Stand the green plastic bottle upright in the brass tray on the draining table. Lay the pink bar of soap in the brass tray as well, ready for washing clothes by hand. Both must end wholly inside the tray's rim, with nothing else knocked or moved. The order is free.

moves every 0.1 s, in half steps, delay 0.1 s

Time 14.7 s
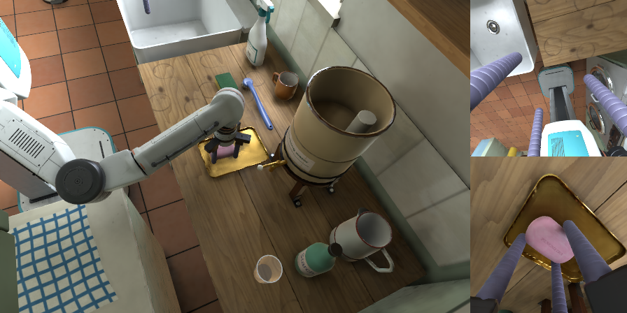C560 R506709371500600500468500595070e422662322 L437641472500600500538500408116e345560503

R496508501
hold
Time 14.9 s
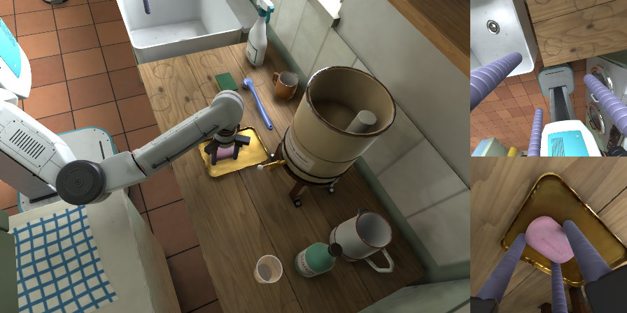C560 R506710371500600500468500595070e422662322 L437641472500600500538500408116e345560503

R498500501
hold
R498500501500500500500
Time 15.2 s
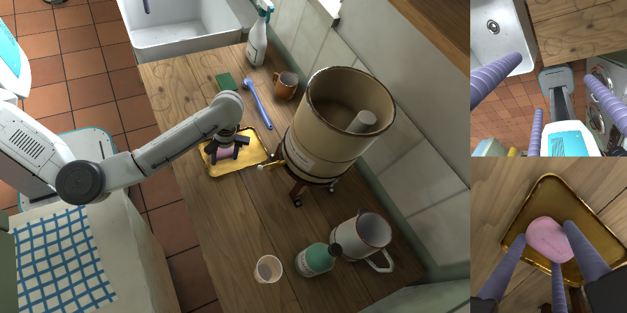C560 R506710371500600500468500595070e422662322 L437641472500600500538500408116e345560503

R498500501500500500515
hold
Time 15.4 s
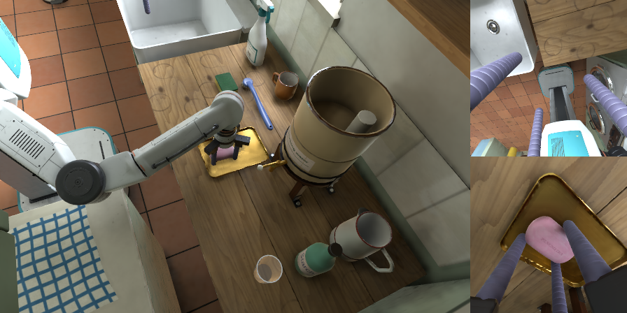C560 R506710371499600500468499595074e422662322 L437641472500600500538500408116e345560503

R498500501
hold
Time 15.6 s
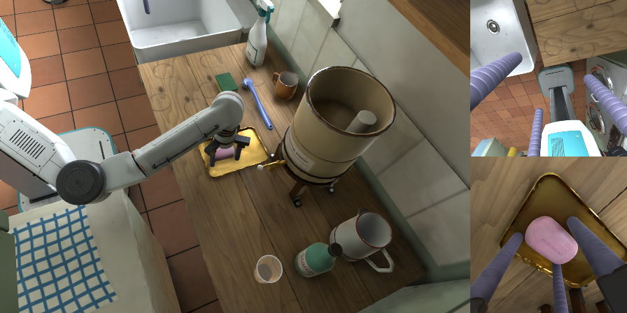C560 R506711371499600500468499595085e422662322 L438641472500600500538500408116e345560503

R498486501
R497468499
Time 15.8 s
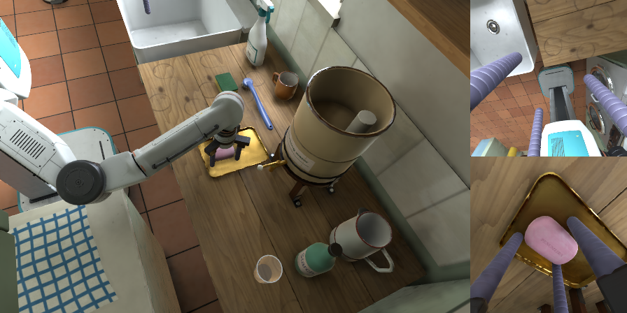C560 R506710371499600500468499595085e422662322 L437641472500600500538500408116e345560503

R499450496
R499436492
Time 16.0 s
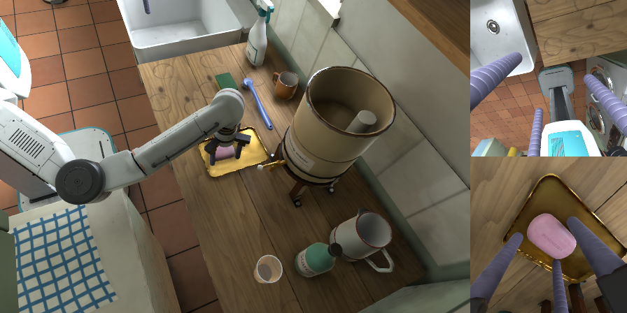C560 R507705371500600500468500595085e423659322 L437641472500600500538500408116e345560503

R501430485
R502428480
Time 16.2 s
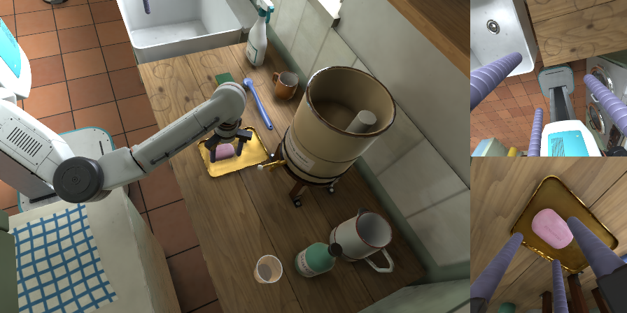C560 R507697369500600500468500595085e424655321 L437641472500600500538500408116e345560503

R501430477498498501500
R502430474494492500500
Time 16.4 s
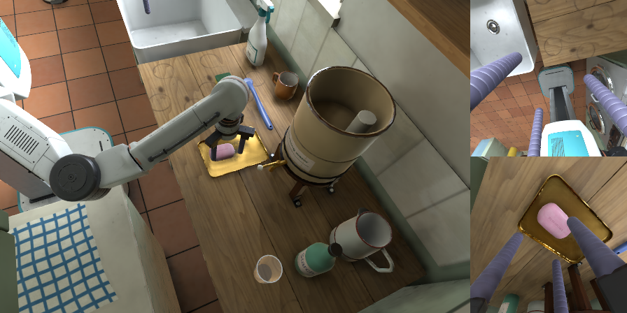C560 R507689366500600500467500595085e424651321 L437641472500600500538500408116e345560503

R504430473489484497500
R505430471484476495500
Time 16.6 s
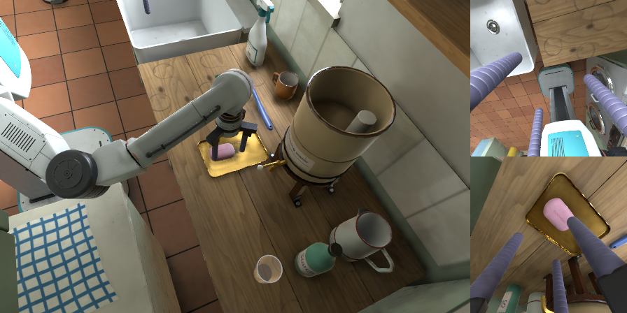C560 R508682363500600496462504592085e425646321 L437641472500600500538500408116e345560503

R507432468479472494500
R508432466480470496500
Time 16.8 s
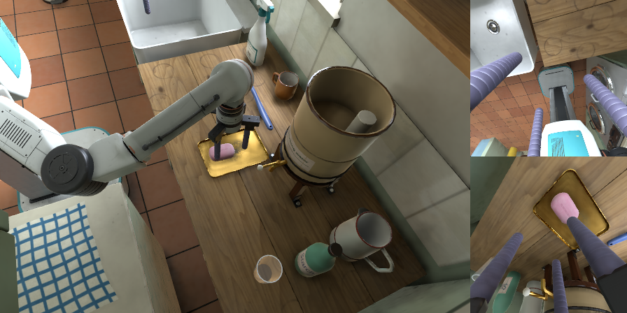C560 R509675360504599489452512587085e425640321 L437641472500600500538500408116e345560503

R511434463480470496500
R516440457479470494500
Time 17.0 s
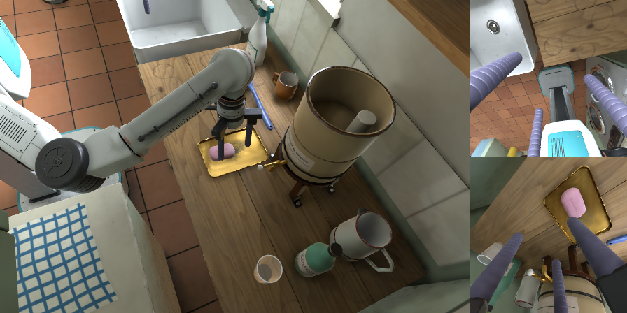C560 R511668355507598482442519580085e425635321 L437641472500600500538500408116e345560503

R521444453479468494500
R526448452477468495500
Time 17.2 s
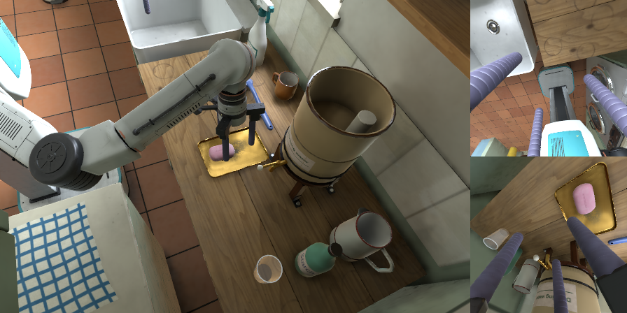C560 R513662350512596476433526570085e424631320 L437641472500600500538500408116e345560503

R530454450477470495500
R533460447479470494500
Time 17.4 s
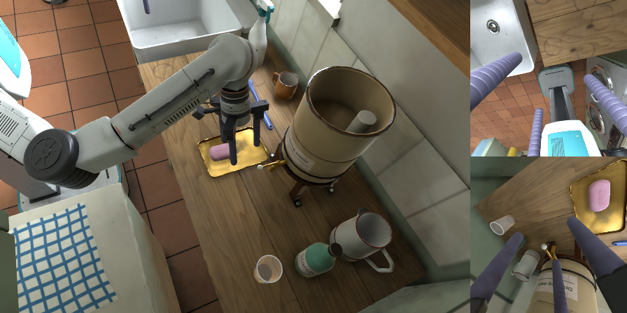C560 R517657344516594469426532559085e424628320 L437641472500600500538500408116e345560503

R537468444479470494500
R540474443479470494500
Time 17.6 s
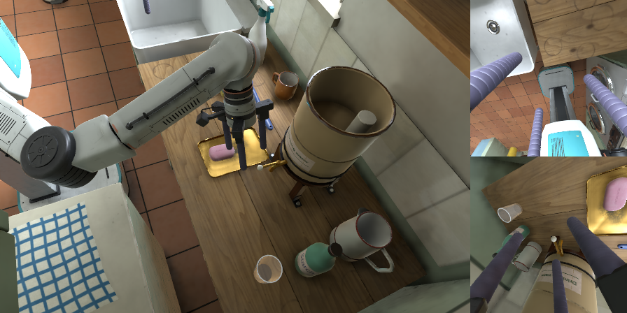C560 R521653338522591464420538547085e423627320 L437641472500600500538500408116e345560503

R542478442479470494500
R543484444479468494500
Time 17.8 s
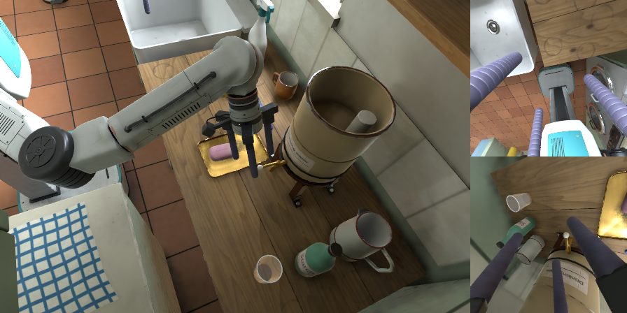C560 R526651331528587460416542535085e423627319 L437641472500600500538500408116e345560503

R545490443479468492500
R545492443480470492500
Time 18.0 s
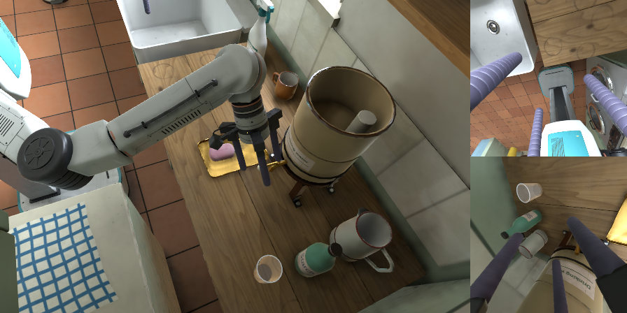C560 R532650325535584457414546520085e422628318 L437641472500600500538500408116e345560503

R545492445481470494500
R546494447479468494500
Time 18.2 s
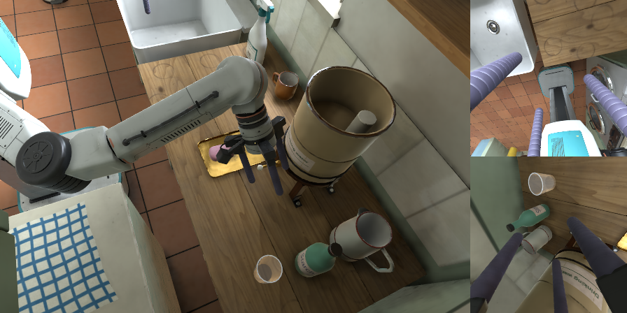C560 R536650320540581456413548510085e422628317 L437641472500600500538500408116e345560503

R546496447479468492500
R545494445480470492500e498520492
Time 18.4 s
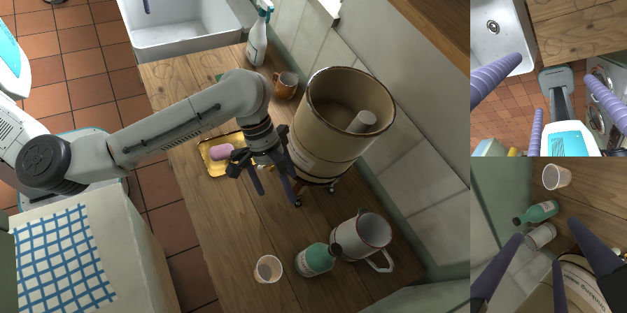C560 R543649312548575455414550492085e421630316 L437641472500600500538500408116e345560503

R545494445480470492500e498522494
R546494447479468492500
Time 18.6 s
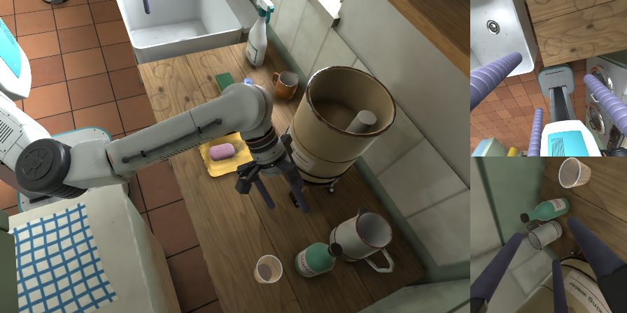C560 R548649306555571456417551478085e421632315 L437641472500600500538500408116e345560503

R546494447479468492500
R546494447481468494500
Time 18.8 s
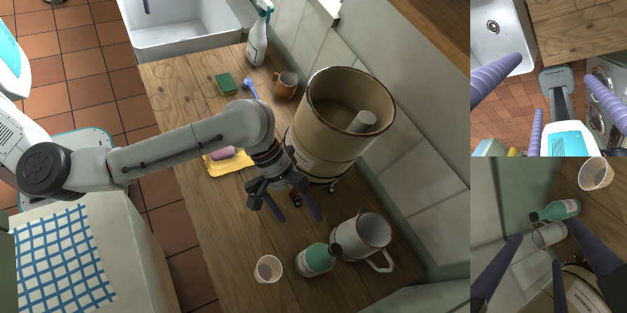C560 R554649300562566457421550464085e420633315 L437641472500600500538500408116e345560503

R546494447481468494500
R545494450480468492500
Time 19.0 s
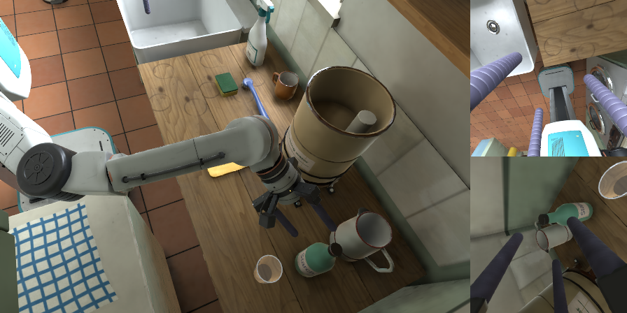C560 R559648293568562460427548451085e421634315 L437641472500600500538500408116e345560503

R538494456480468492500
R530494469480470492500
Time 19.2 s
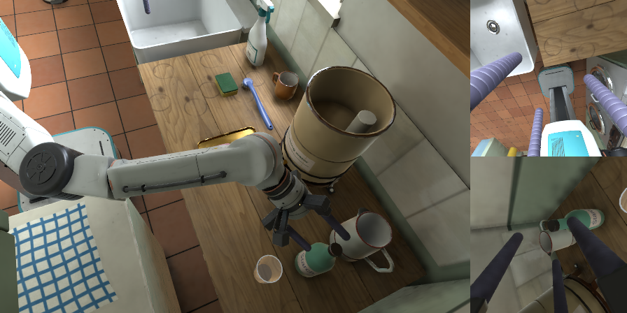C560 R564648288573558464435545439085e421634316 L438641472500600500538500408116e345560503

R517494482485476492500
R504494494
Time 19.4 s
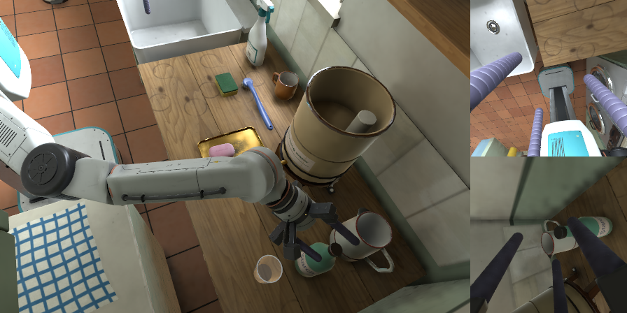C560 R567648286578554468442542430085e421635315 L438641472500600500538500408116e345560503

R498496501
hold
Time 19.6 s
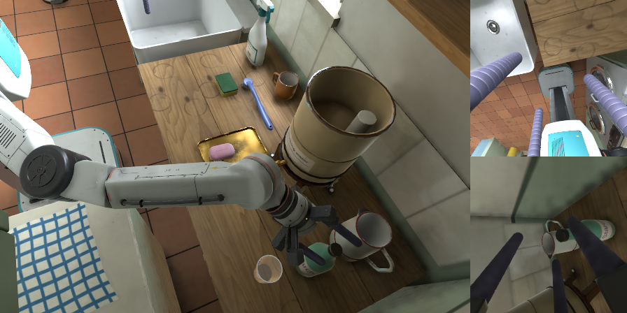C560 R567648285579553469443542429085e421635315 L437641472500600500538500408116e345560503

R497498503500500500500
hold
hold
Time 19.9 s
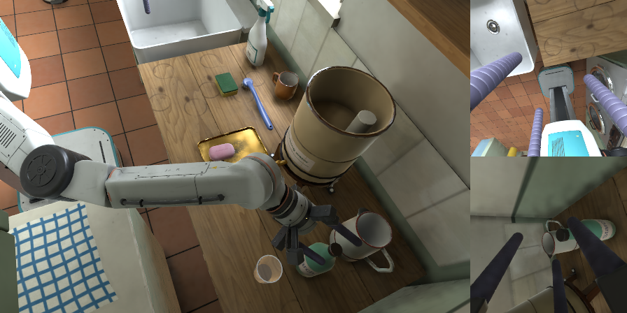C560 R567648286579553469443542429085e421635315 L437641472500600500538500408116e345560503

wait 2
R495494504
hold
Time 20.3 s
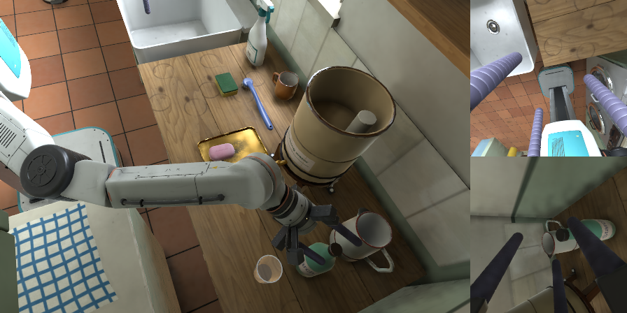C560 R567648286579553469443542429085e421635315 L437641472500600500538500408116e345560503

R494496502
hold
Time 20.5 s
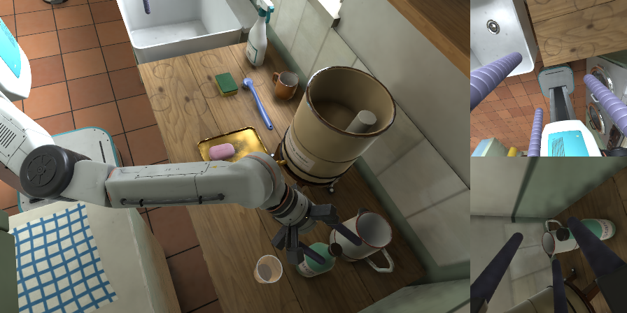C560 R567648286579553469443542429085e421635315 L437641472500600500538500408116e345560503

hold
R513532496500500500477
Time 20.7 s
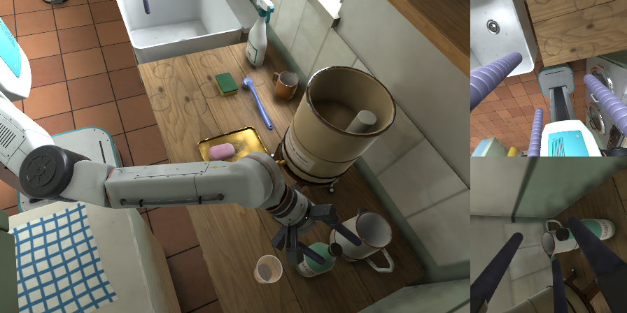C560 R567648286579553469443542429085e420635315 L437641472500600500538500408116e345560503

R530564488499498498500
R528562489
